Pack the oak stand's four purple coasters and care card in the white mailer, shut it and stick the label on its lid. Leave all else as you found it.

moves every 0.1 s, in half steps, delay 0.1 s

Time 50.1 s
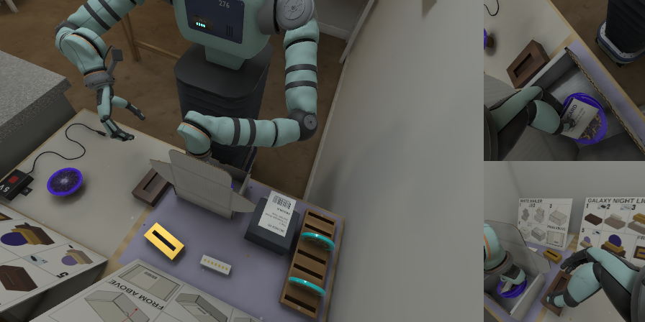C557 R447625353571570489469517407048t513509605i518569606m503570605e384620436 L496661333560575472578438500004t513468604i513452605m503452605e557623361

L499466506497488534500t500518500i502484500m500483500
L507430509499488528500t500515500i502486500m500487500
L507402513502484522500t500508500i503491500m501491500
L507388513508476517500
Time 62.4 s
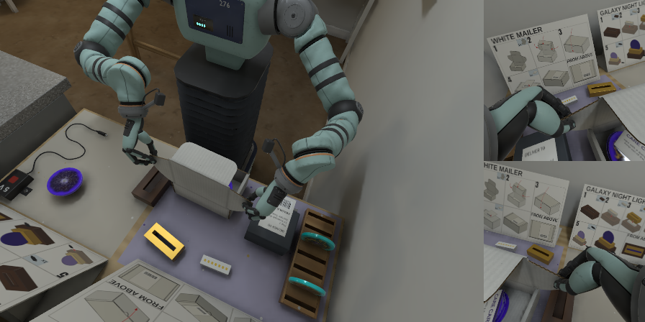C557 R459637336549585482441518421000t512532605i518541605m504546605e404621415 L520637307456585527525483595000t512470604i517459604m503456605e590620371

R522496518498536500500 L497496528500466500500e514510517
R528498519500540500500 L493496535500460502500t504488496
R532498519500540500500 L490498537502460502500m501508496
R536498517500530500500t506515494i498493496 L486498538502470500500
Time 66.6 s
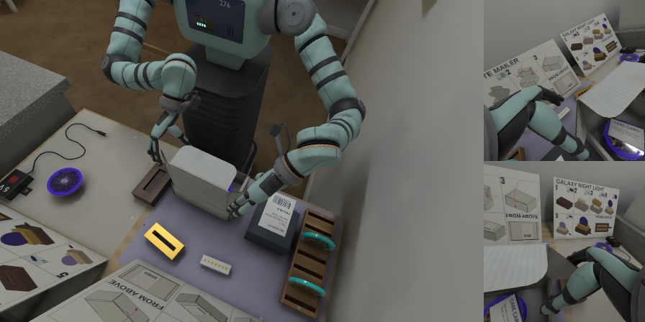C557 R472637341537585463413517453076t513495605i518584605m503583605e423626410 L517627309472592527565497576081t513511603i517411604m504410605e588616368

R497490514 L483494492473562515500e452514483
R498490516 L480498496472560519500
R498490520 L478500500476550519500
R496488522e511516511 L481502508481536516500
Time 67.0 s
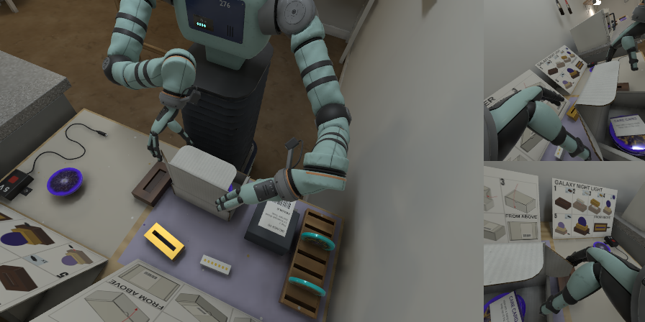C557 R472635344537585463413517453076t513495605i518584605m503583605e423627410 L513627307471593522591519538081t513511603i517411604m504410605e578618364

R496488522e521526514 L485512516487524513500
R498488522e526526516 L490522517491514511500
R499492514500502500500e517516508 L493514513495508507500
R499494506i500499500 L499502506
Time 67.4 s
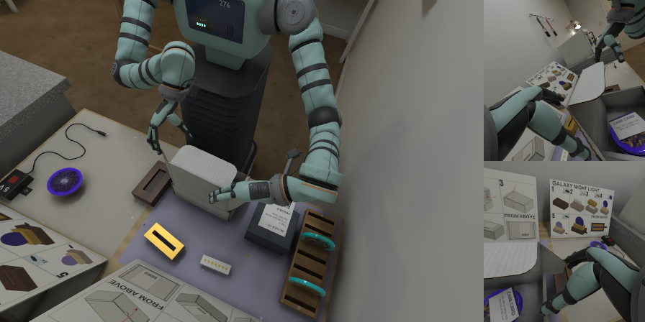C557 R471633348537585463413517453076t513495605i518584605m503583605e427633414 L510631309466592519593530520081t513511603i517411604m504410605e574623365

hold
L498496502
R502498504 L496496504
R514498503e518502498 L493496515
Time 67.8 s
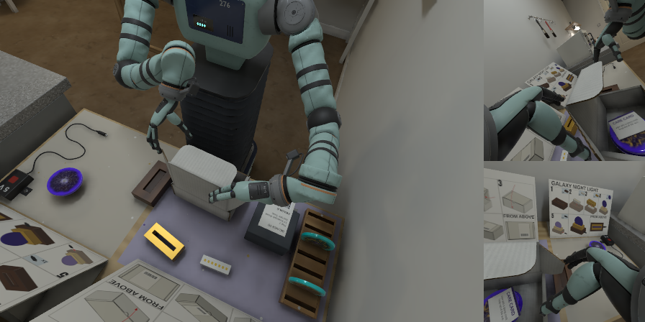C557 R471633348537585463413517454076t513495605i518583605m503583605e428633414 L510631309466592519593531520081t513511603i517411604m504410605e574623365

R528498501e534506499 L488498525
R538500502e540502496 L481500532
R544500500e538498494 L473502535500502500500
R540500496i500499500e529490489 L469500529
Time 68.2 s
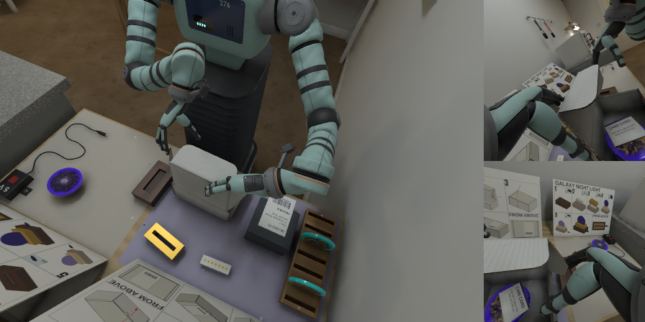C557 R478634347537585463413517454076t513495605i518584605m503583605e434635414 L507631314466592519593531520081t512512603i517411604m504410605e575626367

R531500493 L468500523t501498501
R521502494 L476502517500500502500
R514504499 L485504514500502504500t501496501
R511510509 L500508520497508508500
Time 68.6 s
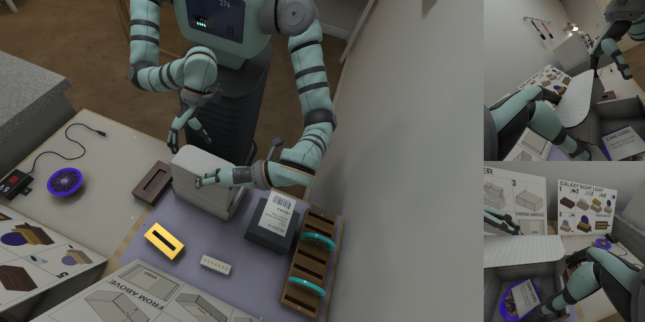C557 R484635346536585463413517454076t513495605i517584605m503583605e439633412 L502632318465592519593531519081t512513602i517411604m504410605e573628369

R510516519i501498501 L509510527493512515500
R508518523e508520517 L513514531492514517500t501496502
R508520523500500500500 L513518529491514515500t501495502i501502501
R506522520 L511520527493516515500
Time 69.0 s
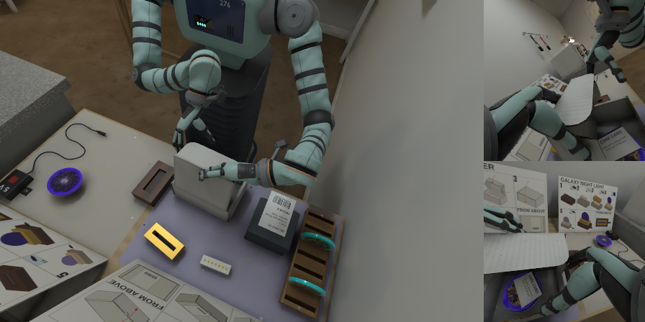C557 R487639349536585463413517454076t513495605i518584605m503583605e441636415 L504635323458589518591541509081t513511603i517409604m504410605e575633373

R504522516 L510520523493516513500
R497518514 L510518515495518509500i501503501
R489512515 L511512507496520502500t499498500i501503501
R487504511 L510508503496518496500
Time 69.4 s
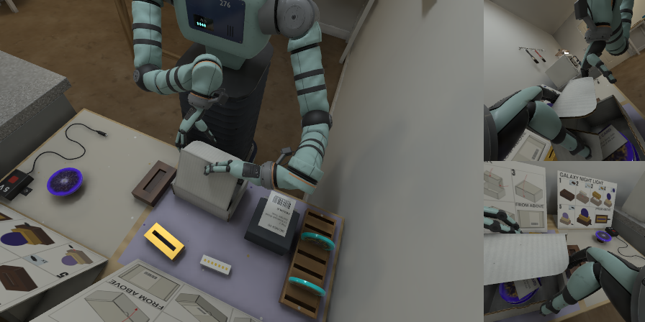C557 R487644352536585462413517454075t513495605i518583606m503583605e440639418 L506639327453586520587549496081t514509604i518409604m504410605e576637377

R489498507 L510506503495514490500t498499500
R494488505 L511504511494510484500i501505502
R500484502i500501500 L510504521494506482500i501506503
R499494494 L506504523494502482500t500501500i501507503
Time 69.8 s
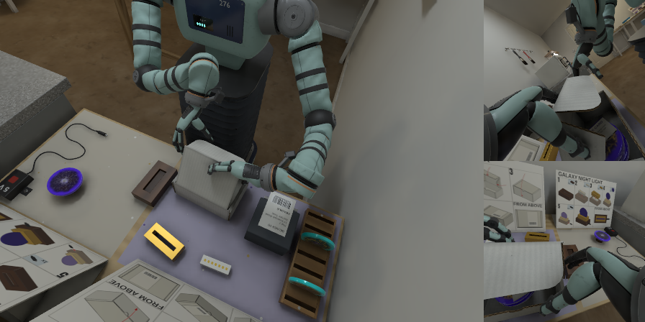C557 R485643353536585463413517454075t513495605i518583606m503583605e439640419 L509641328462590521590541486081t513509604i518408603m504410605e577633374

R495508486 L504504522494498482500t500502500e509502505
R488516481 L502506518496498484500
R486520479 L501504514499498486500i500505502
R488522481 L501502510499498490500
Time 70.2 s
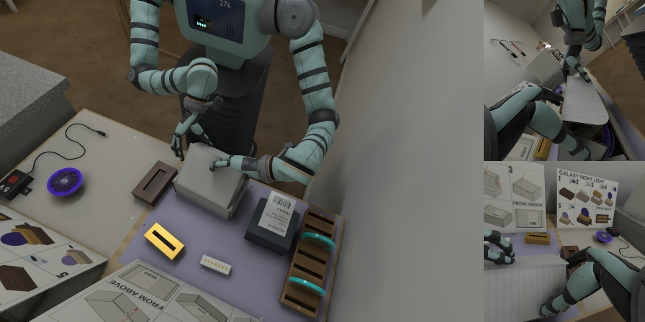C557 R484646350536585463413517454077t513495605i518584606m503583605e437639417 L510642332473595518594530486081t512511603i519412605m504410605e580633375

R490524483t500501500 L501502508497498492500i500504501
R491522487 L501502510497498492500
R493518493e483490494 L501502510497496492500i500501500
R496510498 L501504510495496490500i500499500
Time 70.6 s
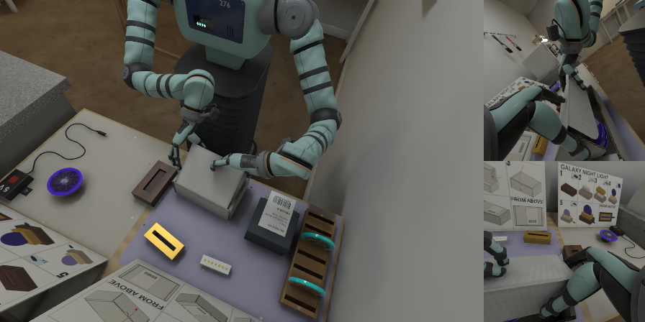C557 R482651346536585463413517454078t512493604i518584606m503583605e432637416 L511643333478596516596524488081t513510603i518415606m504410605e581633376

R498504502t501503500 L501504512493496489500i500498499
R500504504 L501506512493498489500i500497499
R500502504 L501508512493498489500
R501502506 L499510512493498487500i501497499
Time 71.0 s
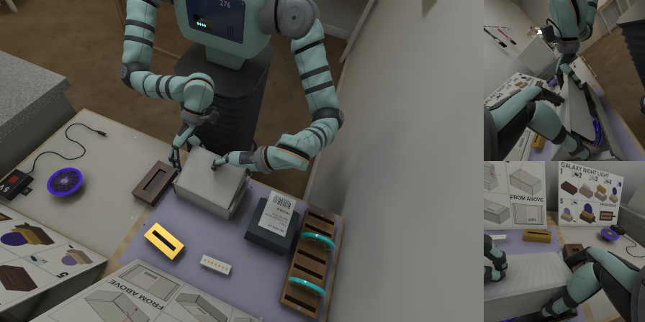C557 R482653346536585463413517454077t512494604i518584606m503583605e431636416 L512645335485598510598516489081t513510603i517413605m504410605e583633377

R501500510t502502501 L499512512493500487500
R500494520 L499510512493502487500i501497499
R497486528 L499510510490500485500i501497499
R491482527 L499510510490500485500
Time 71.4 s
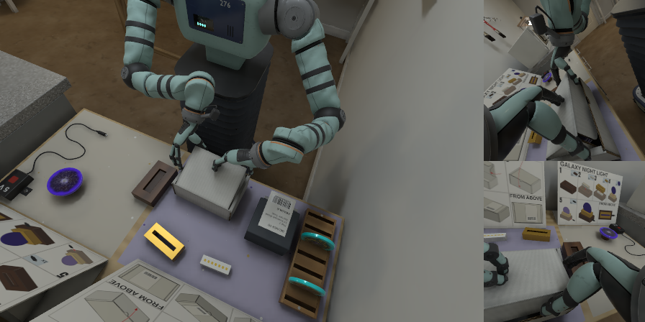C557 R482653349536585463413517454076t513496604i518584606m503583605e431638417 L512647337494600505599506489081t513510603i517412605m504410605e584633377

R486482521502498500500 L499510510492500485500i501498499
R481480516502494500500t500499500 L499510508493500487500
R479480512504488502500t499498500e476494500 L499512506491500489500e492508503
R477482510508482503500e467488495 L499514506491502489500
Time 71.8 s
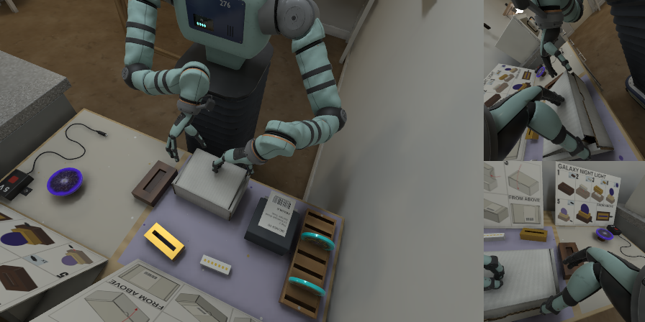C557 R479649353538586465415518451075t513496605i518584606m503583605e430640420 L513650338504600498599495490081t513510603i518412604m504410605e585632377

R475480509510476503500 L497512506491502491500i501497499
R475480509510470503500 L497512506493500491500
R475480509513466505500 L499512506493500493500
R473480507515462505500 L498512504491502493500i499500500
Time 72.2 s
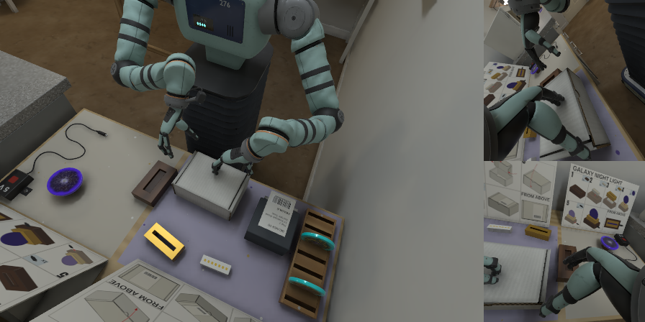C557 R474646355541589480425520436077t513495605i518584606m503583605e423638420 L512653339511599492599488490081t513510603i519410604m503410605e583633378

R473480507517462504500 L498512504493502493500
R482486506510476503500
L500506502
L500506500500500498500
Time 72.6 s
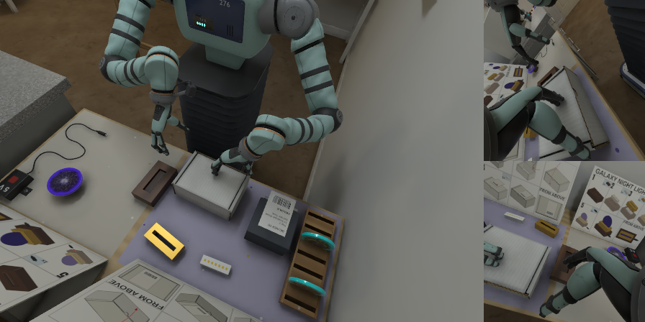C557 R470643357541591496440524424076t513495605i518584606m503583605e416633418 L512654339513598488598486489081t513510603i518410604m503411605e583634379

Lm501499501
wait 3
R498498500 Lm500498502
hold
hold
Lm501498501
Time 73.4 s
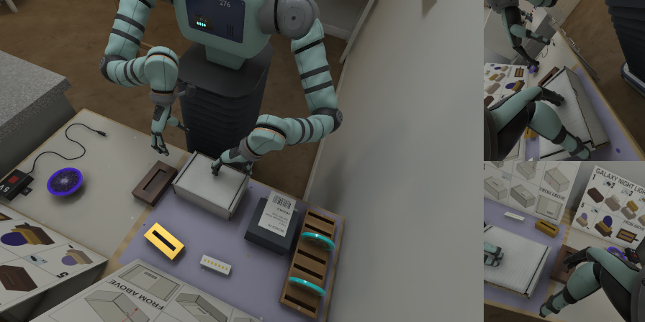C557 R470643356541591496440524424076t513495605i518584606m503583605e416633418 L512654339512598488599487489081t513510603i518410604m503411606e583635379

hold
Lm501497500
R497496494500496500500t500505500i500496500m500494501 L502492502t500495501i500506501m500504499
R492494485502488500500t500510500i500490500m500488501 L508468503t500489501i500511501m500510499
R487490475502480502500t500510499i500490499m500488500 L516450502498492504500t500488501i500512501m500511500
R483486470500474502500t500509499i500491499m500489499 L528452503496480517500t500487500i500512500m500512500e530502523
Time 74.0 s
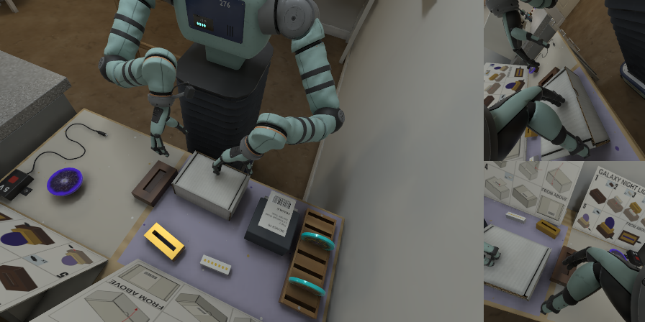C557 R469643354541591499443525422067t513499605i518579606m503578606e415633418 L513652339513598488598485489077t513506604i518417605m504415605e585632377

R481482466500470502500t500510500i500490500m500488500 L536468502493472527500t500488500i500512500m500512500
R480484464502470502500t500512500i500488500m500488500 L540484500491464535500t500488500i500511500m500512500
R482486466502474500500t500512500i500488500m500488500 L544492500490460539500t500487500i500512500m500512500
R487490473500480500500t500510500i500488500m500492500 L544496500488460539500t500489500i500512500m500512500e498564605
